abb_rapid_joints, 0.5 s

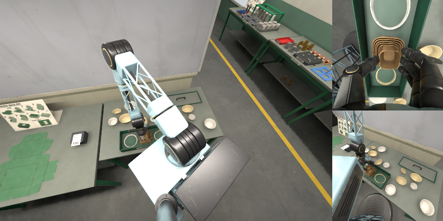R joints 4 67 9 131 26 -21 5, 438 43 122, 2 -1 -100, 87 -50 2, 53, tips 0 -34 178, 30 45 178, 0 43 182, -30 45 178. Torso joints 869. Base. Camera -9 157 1186, 40 -35 -85, -66 -75 0
MoveAbsJ [3.7,66.9,9.5,131.4,26.1,-21.1,5.2], vmax, fine, tool0;
g_MoveTo 53.3;
Set_thumb [0.0,-33.6,178.3];
Set_index [30.3,44.8,178.4];
Set_middle [0.0,43.0,181.9];
Set_ring [-30.3,44.6,178.4];
Set_torso [868.5];
Set_base [0.0,0.0,0.0];

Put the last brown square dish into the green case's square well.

MoveAbsJ [5.0,68.5,9.6,131.1,25.1,-22.5,5.4], vmax, fine, tool0;
g_MoveTo 38.6;
Set_thumb [0.0,-31.4,178.6];
Set_index [30.3,44.7,178.5];
Set_middle [0.0,38.4,181.7];
Set_ring [-30.3,44.2,178.3];
